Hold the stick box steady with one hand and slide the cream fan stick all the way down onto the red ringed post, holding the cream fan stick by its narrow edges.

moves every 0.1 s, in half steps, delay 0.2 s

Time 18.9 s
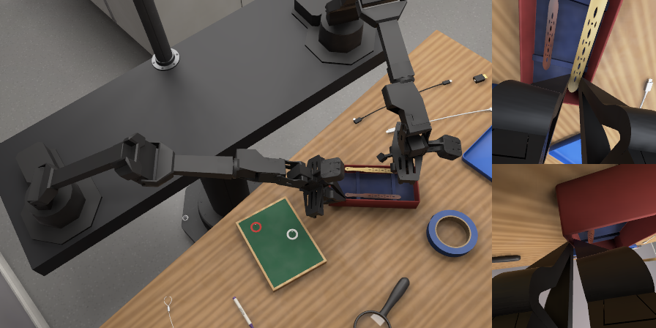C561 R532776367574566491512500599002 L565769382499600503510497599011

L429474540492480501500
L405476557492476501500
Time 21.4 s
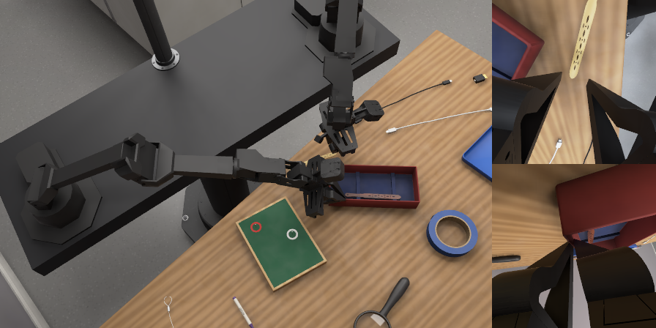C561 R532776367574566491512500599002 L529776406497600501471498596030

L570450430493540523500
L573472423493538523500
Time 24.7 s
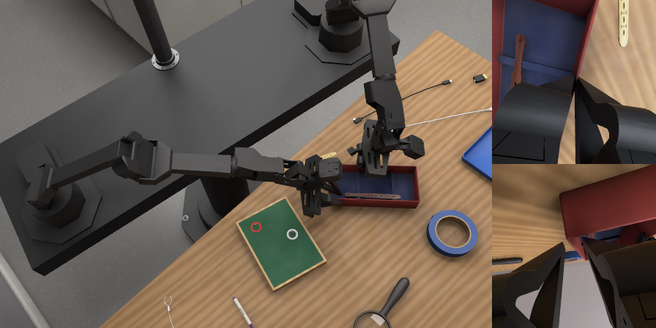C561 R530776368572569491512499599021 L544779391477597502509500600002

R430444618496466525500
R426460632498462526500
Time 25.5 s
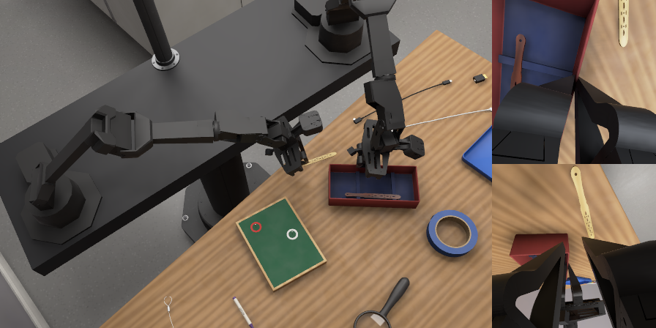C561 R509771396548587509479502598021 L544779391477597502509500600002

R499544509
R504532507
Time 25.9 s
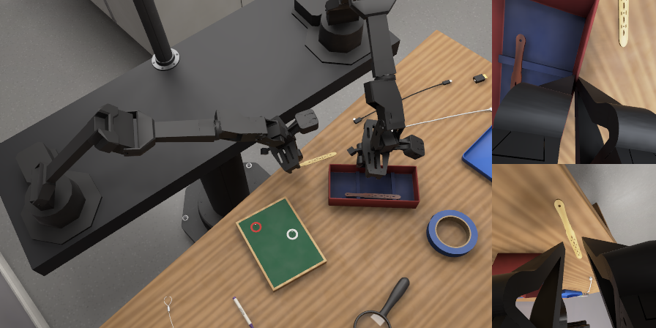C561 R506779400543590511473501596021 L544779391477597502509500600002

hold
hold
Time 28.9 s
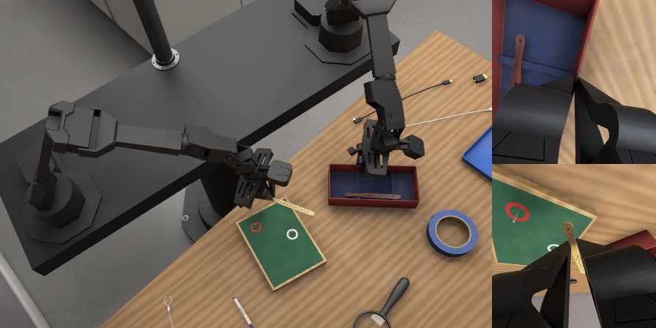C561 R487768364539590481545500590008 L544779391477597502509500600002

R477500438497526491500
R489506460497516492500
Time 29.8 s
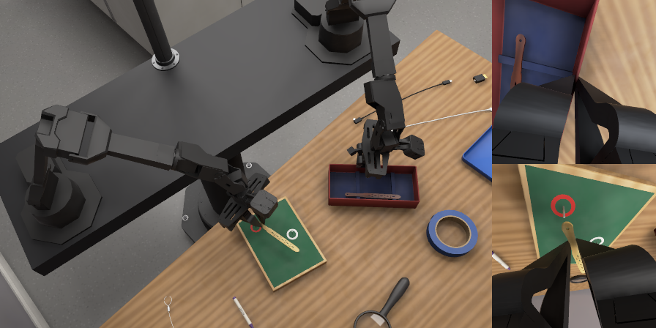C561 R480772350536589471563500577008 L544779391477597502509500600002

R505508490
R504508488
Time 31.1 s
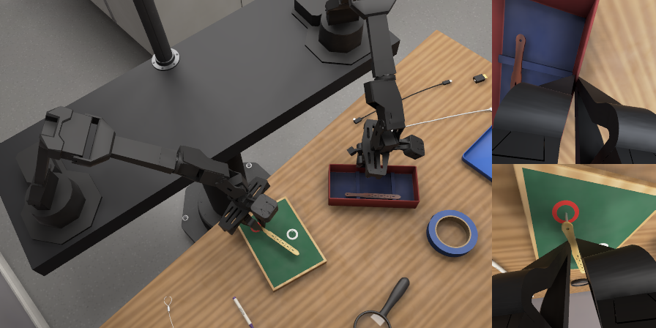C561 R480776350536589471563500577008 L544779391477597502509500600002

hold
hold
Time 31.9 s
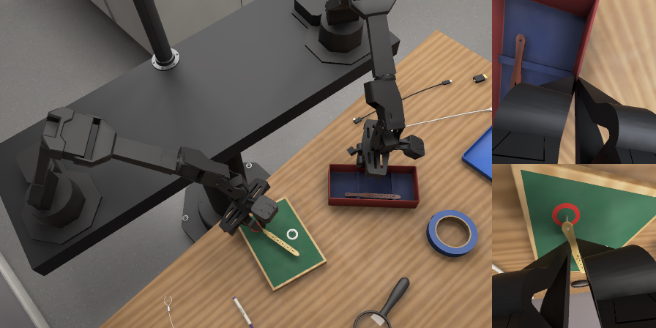C561 R480778349536589471563500577008 L544779391477597502509500600002

R505508496
R505504496
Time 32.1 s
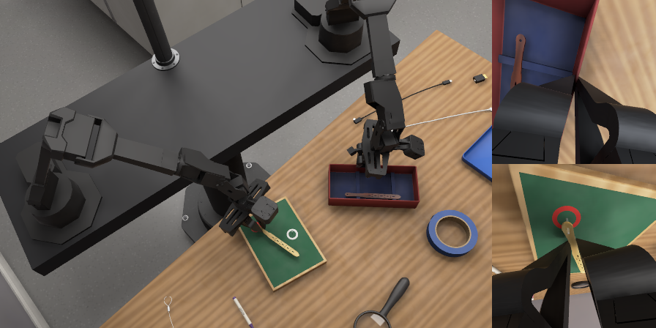C561 R480779349536589471563500577008 L544779391477597502509500600002

R507498496
hold
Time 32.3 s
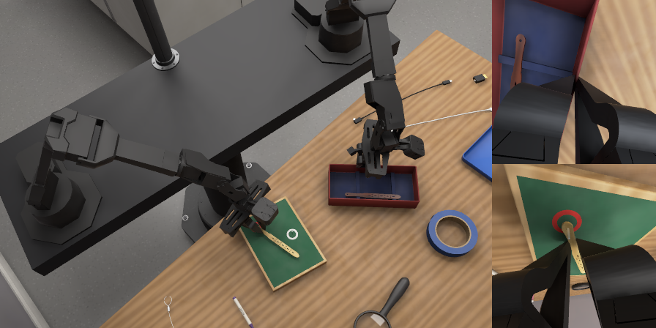C561 R480780349536589471563500577008 L544779391477597502509500600002

hold
R505492496501502496514
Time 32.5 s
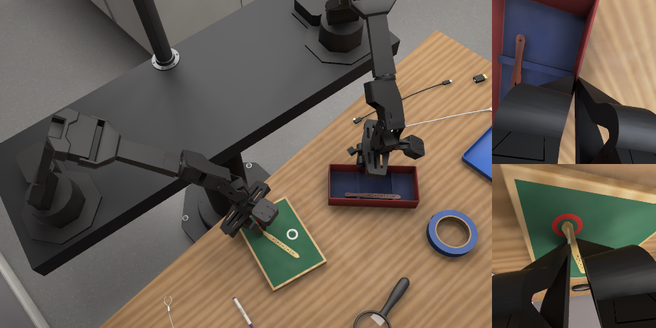C561 R480781349536589471563500577008 L544779391477597502509500600002

hold
R505492496
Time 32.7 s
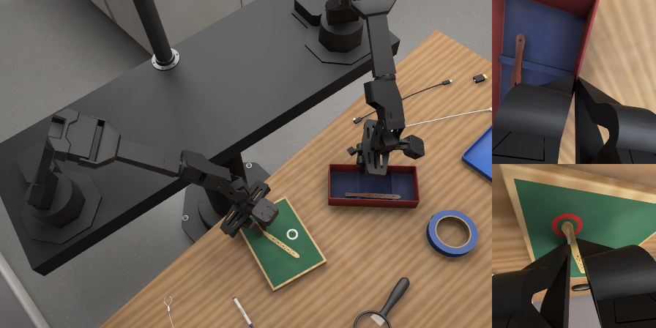C561 R481781349536589471563500577008 L544779391477597502509500600002

hold
R502474499
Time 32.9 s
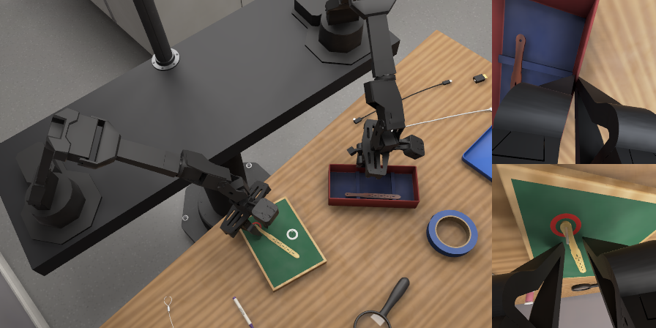C561 R481781350537588471564499577022 L544779391477597502509500600002

R501444504501500496500
R493410511501498496500 L497492497497500499530
R489376518
R473362521499498490500
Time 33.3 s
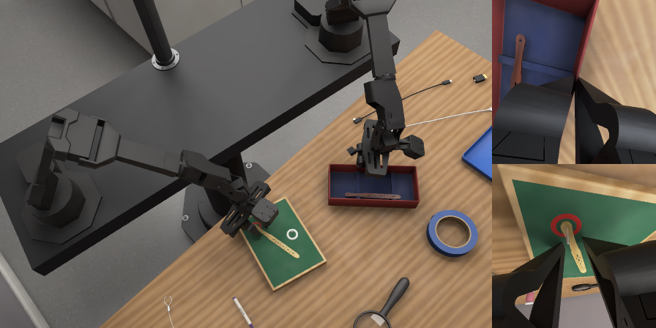C561 R480781350536589471564499577022 L544779391477597502509500600002

R451370523 L497492497
R435388521 L501474496
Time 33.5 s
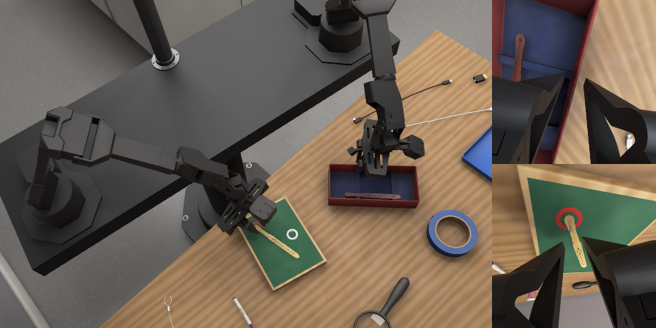C561 R479778350535589471564500577022 L544779391477597502509500600023

R428406518 L509442489494498500500
R431422515 L513410489491498499500
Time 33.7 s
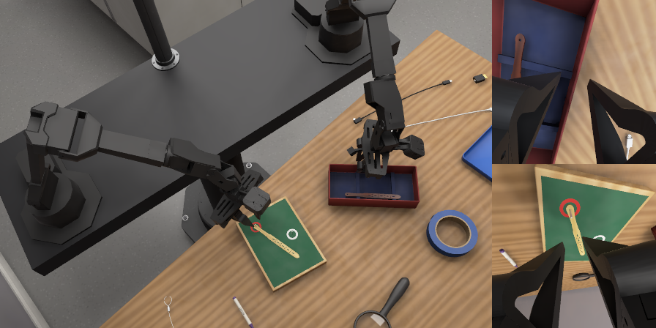C561 R476767351536589471564499577022 L544779391478597502509500600032

R439436514 L515380489
R454448513 L517372501
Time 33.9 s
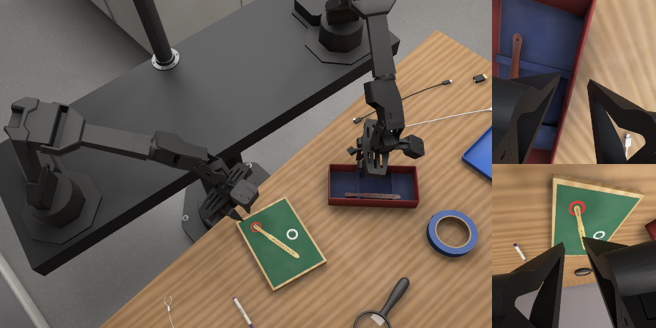C561 R470761352537588471564499577022 L544779392477597504509498600032

L513386521491498499500
R488468508 L512404536
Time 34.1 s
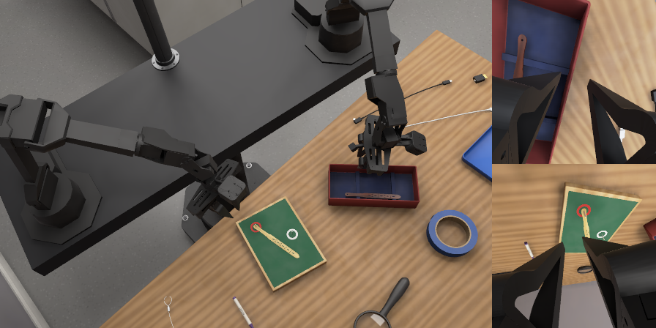C561 R464757353537588471564499577022 L545773392477597503509499600032

L509426546494500500500
R501474504500500494500 L506446542
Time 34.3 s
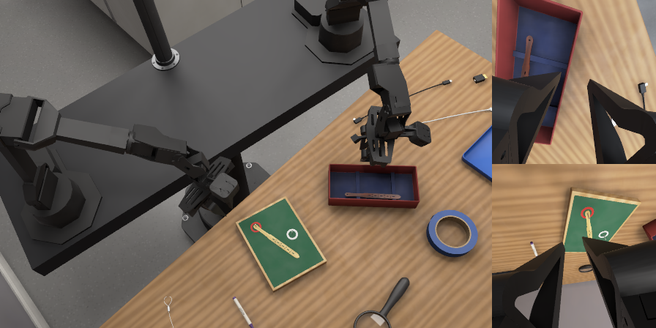C561 R461756354537588471564499577022 L545765393478597502509499600032

L504460526
hold
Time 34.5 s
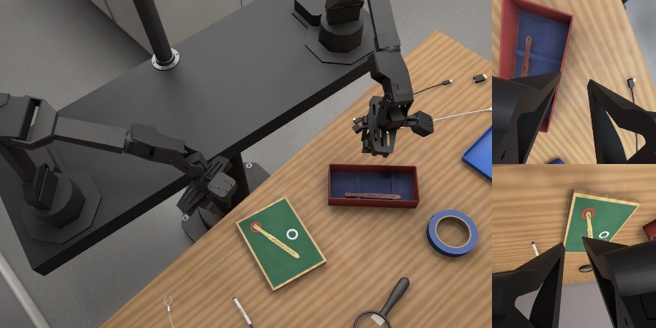C561 R460756354537588471564499577022 L546760397478597502509500600032

hold
hold
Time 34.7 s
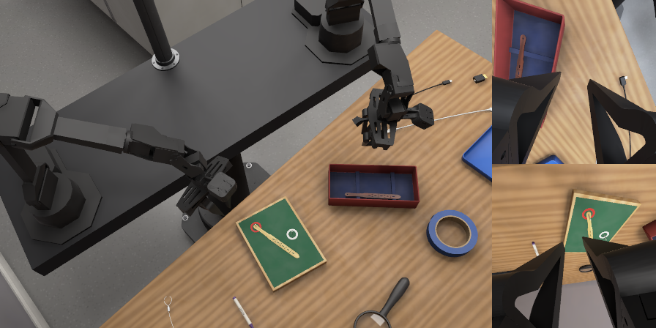C561 R460756354537588471564499577022 L546758400478597502509500600032

hold
hold
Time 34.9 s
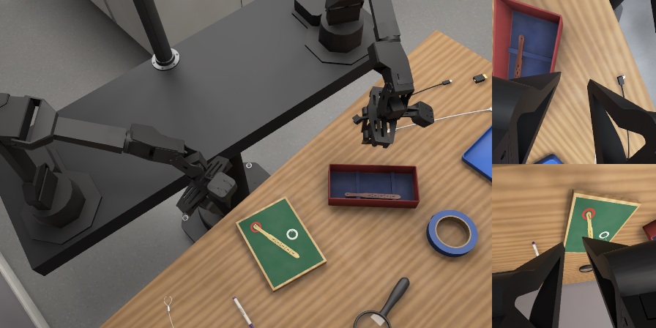C561 R460756354536588471564499577022 L546758400478597502509499600032

hold
hold
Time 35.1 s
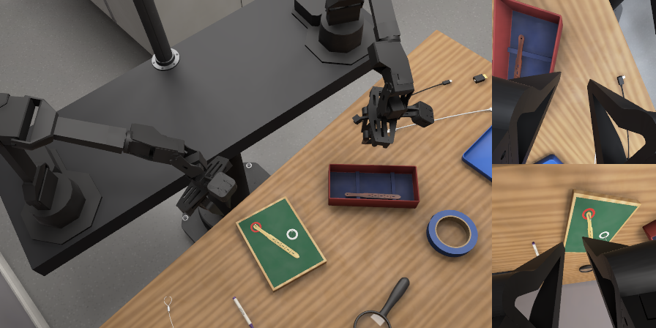C561 R460756354536589471564499577022 L546758400477597503509499600032

hold
hold
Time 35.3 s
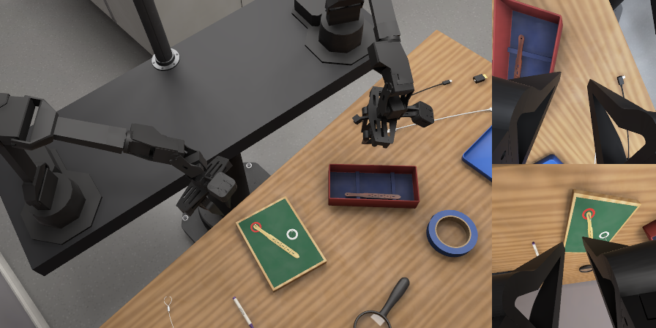C561 R460756354536589471564499577022 L546758400477597503509499600032

hold
hold
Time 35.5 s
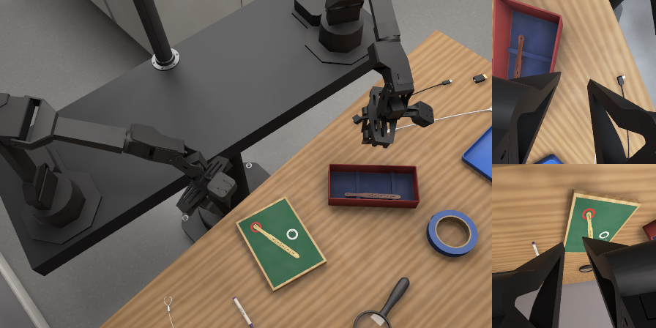C561 R460756354536589471564499577022 L546758400477597503509499600032

done
